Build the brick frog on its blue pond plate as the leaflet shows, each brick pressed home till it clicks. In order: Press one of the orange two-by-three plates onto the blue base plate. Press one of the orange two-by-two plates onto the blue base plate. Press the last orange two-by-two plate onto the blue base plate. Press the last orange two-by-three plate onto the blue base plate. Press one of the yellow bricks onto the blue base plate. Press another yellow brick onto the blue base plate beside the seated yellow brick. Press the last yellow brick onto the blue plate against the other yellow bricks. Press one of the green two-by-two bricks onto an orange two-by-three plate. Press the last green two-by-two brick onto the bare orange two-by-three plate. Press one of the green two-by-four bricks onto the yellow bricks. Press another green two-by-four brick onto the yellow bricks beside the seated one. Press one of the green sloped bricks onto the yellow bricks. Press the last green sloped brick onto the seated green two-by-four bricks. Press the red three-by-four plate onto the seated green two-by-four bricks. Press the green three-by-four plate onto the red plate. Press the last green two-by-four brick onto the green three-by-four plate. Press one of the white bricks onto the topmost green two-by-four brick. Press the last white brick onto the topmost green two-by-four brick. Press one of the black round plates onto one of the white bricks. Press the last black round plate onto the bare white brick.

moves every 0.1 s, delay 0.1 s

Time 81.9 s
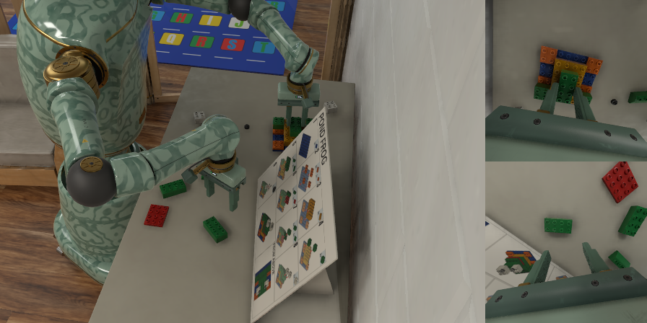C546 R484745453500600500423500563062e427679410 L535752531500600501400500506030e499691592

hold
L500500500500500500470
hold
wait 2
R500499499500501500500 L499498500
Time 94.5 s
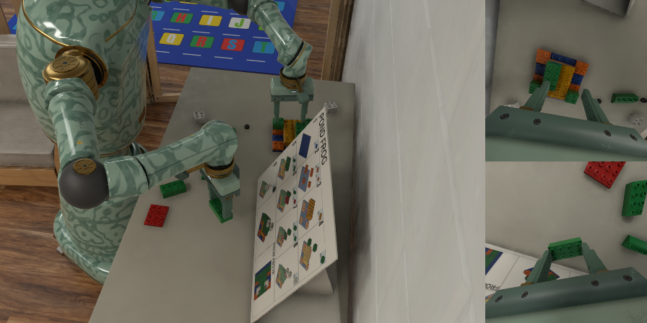C546 R486741454500600500454500589057e428678411 L525744528501600500400501497062e500685595

R525472541500509500500 L444501506500492501500
R526475543501509500500 L444503506500492501500
R527478545500509499500 L444506506500492501500
R528482546500509499500 L446509506500492501500
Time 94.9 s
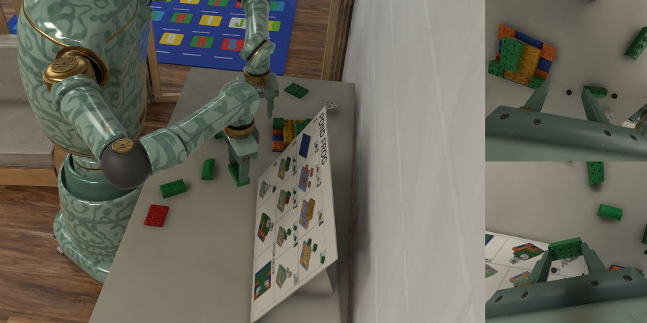C546 R496731469499600500465500594057e442675417 L504745530501600500401501487062e500683601

R528486547500509499500 L450513506500493501500
R528491547500509499500 L458516505500494501500
R529496547500510499500 L474518502500496501500
R530501548501510499500 L489517501500498501500
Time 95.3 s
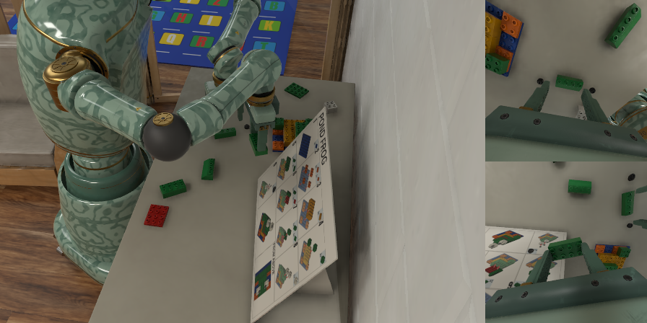C546 R509726492499600499480501598057e464672437 L484752533501600500403501477062e500684602

R529506548501509499500 L497510500
R528511547500509499500 L499503500
R528515546500509499500
R528519544500509499500
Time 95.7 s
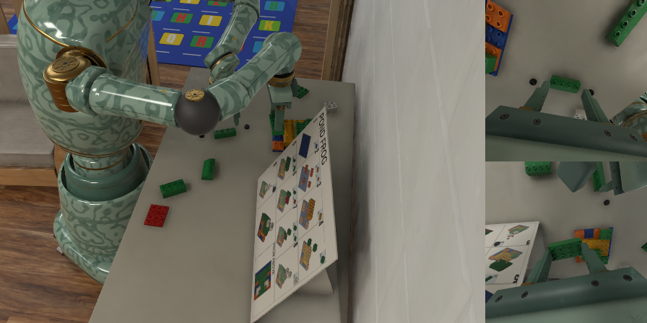C546 R522730513499600500494500600057e476675458 L484754533500600500403500476062e500686601

R525524538500508498500
R519528530500507498500
R511526517500505499500
R505521506
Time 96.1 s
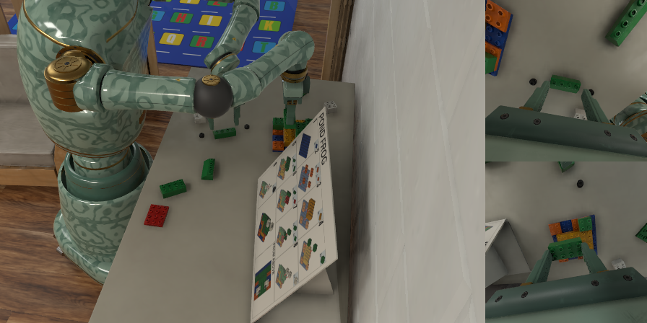C546 R530741526499600499505501600057e480682475 L484754533500600500403500476062e500686601

R502512500
R500504499
hold
hold
hold
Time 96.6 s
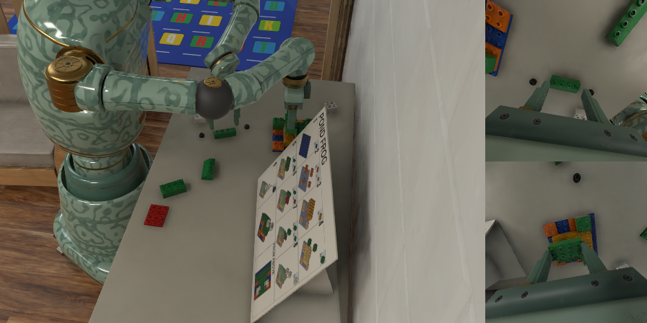C546 R531744526500600500505500600057e480684475 L484754533500600500403500476062e500686601

R498504499501500499500 L500505501
R497508499 L501511501501501500500
R498508500501500500500 L501511501
R500507501 L500508500
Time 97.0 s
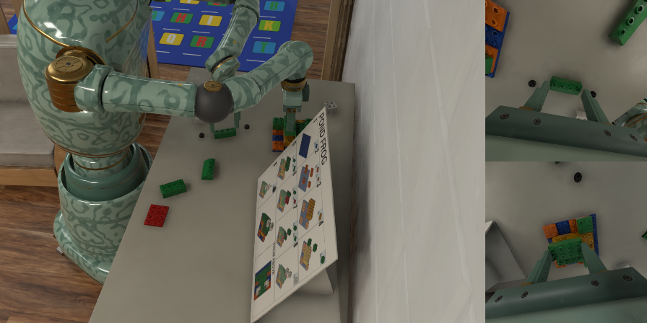C546 R530746526500600501505499600057e480685474 L484757533500600501403500477062e500688601

R500507501 L499504500
R501507500 L499501500
R501507500
R500507500
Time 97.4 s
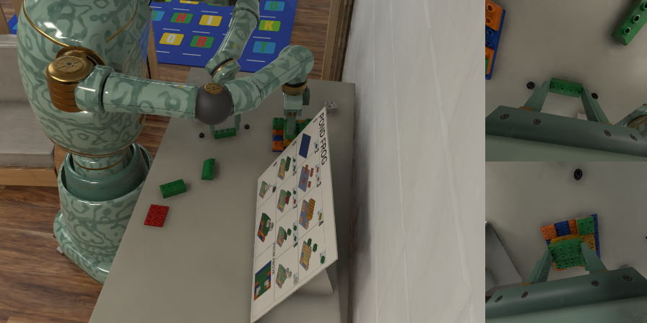C546 R531749526500600501505499600057e479687475 L484759533500600501403500477062e500690601

R500505498
R500502497
R500505497
R499508498
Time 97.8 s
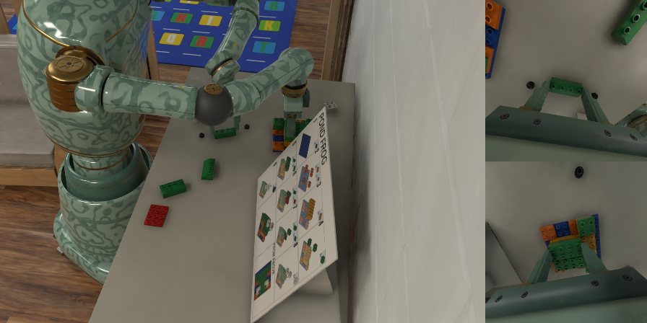C546 R531750526500600501505499600057e479688475 L484759533500600501403500477062e500690601

R499511499
R499515499
R499518498
R499520498
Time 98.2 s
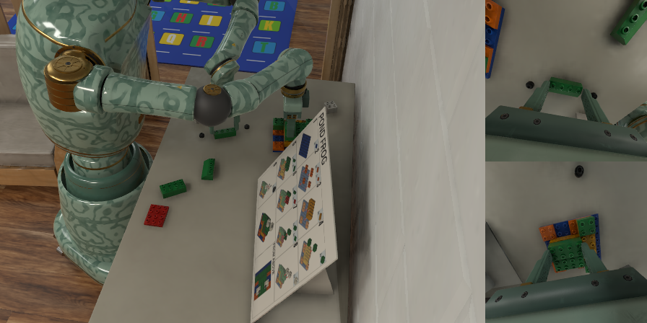C546 R531751526501600501505499600057e479688475 L484759533500600501403500477062e500690601

hold
R499519498
R499512498
R499505498
R499504498
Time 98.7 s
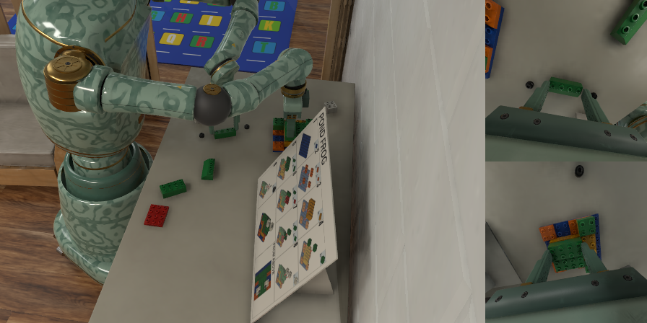C546 R531751526501600501505499600057e479688474 L484759533500600501403500477061e500690601

hold
hold
R499503499
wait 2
R499500499
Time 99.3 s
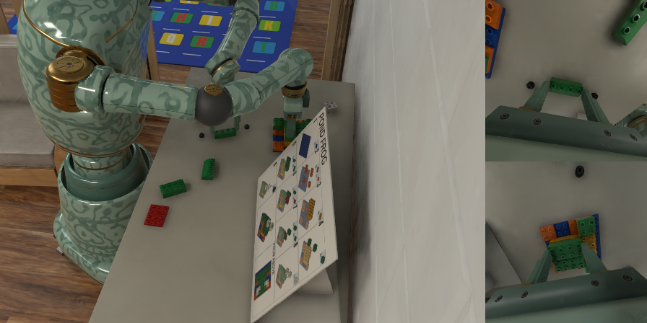C546 R531751526501600501505499600057e479688474 L484759533500600501403500477062e500689601

R499497499
R500496499
R499497500
hold
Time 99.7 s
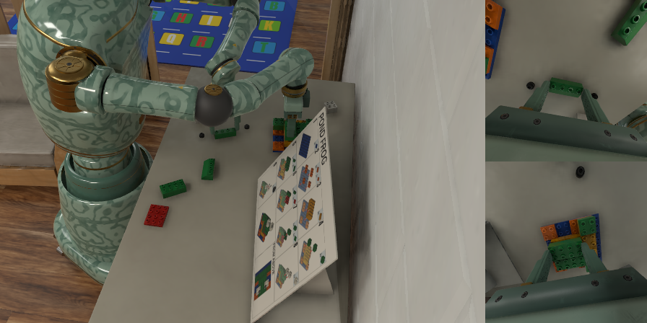C546 R531750525500600501505499600057e479688474 L484759533500600501403500477062e500689601

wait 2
R500499501
R500499501500500499500
R500501501
R499504500
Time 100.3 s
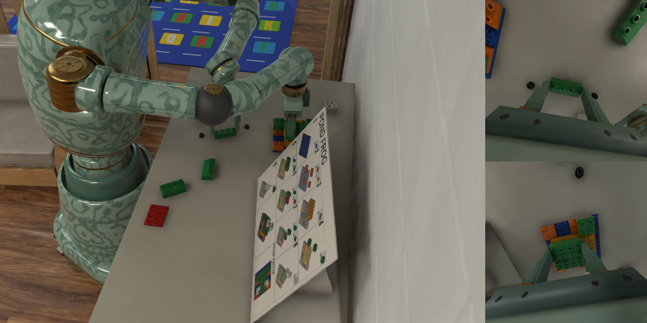C546 R531750526501600501505499600057e479688474 L484759533500600501403500477062e500689601

R499503499
R500501498
R500500500
R500500502
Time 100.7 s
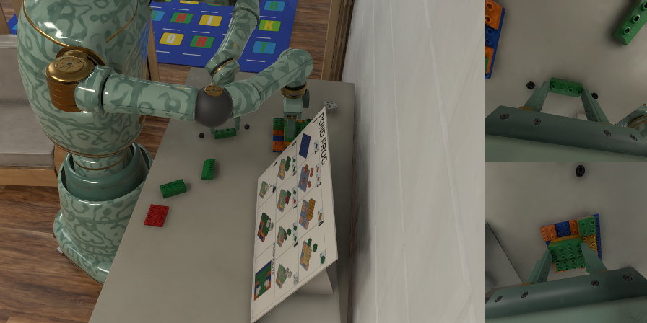C546 R531751525501600501505499600057e479688474 L484759533500600501403500477062e500689601

R499503503
R499506502
R499509500
R499512500
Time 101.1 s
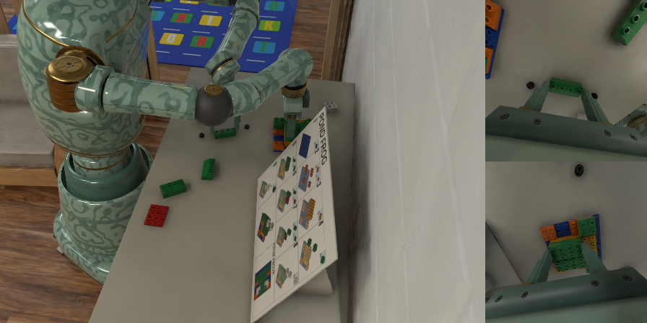C546 R531751526501600501505499600057e479688475 L484759533500600501403500477062e500689601

R499515500
R499516500
hold
R499514500
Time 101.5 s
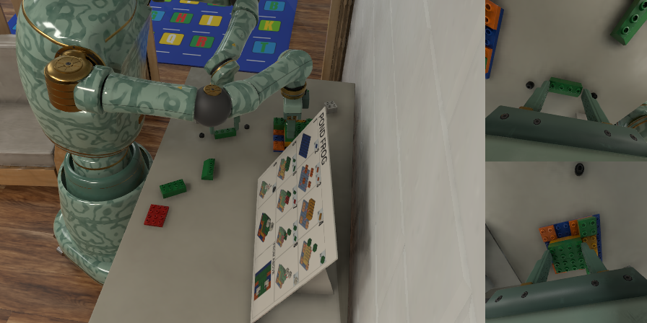C546 R531752526502600501505499600057e479689475 L484759533500600501403500477062e500690601

R499508500
R499501500
R499499500
hold
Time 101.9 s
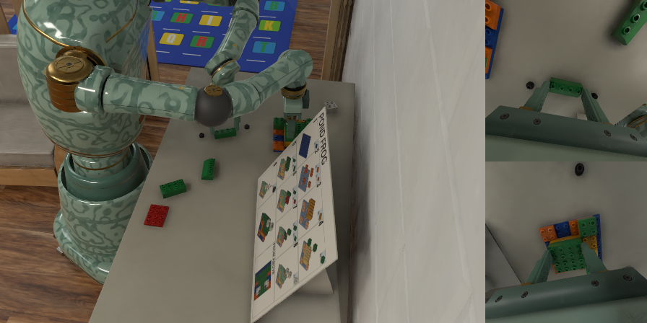C546 R531752526501600501505499600057e479689475 L484759533500600501403500477061e500690601

hold
hold
hold
R499499501501500500511 L500500500500500500460
L499500500500500500460
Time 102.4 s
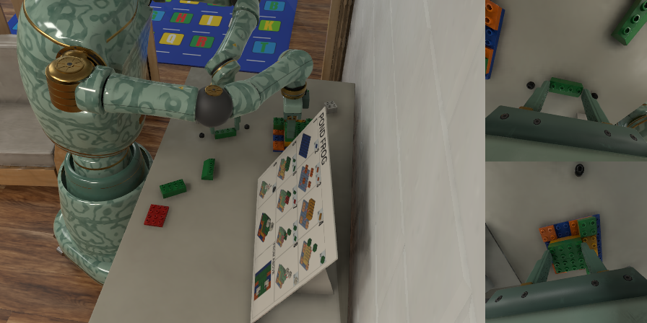C546 R531752526501600501505499600057e479689475 L484759533500600501403500477062e500689601

R500500500500500500500 L499500500500500500460
hold
hold
hold
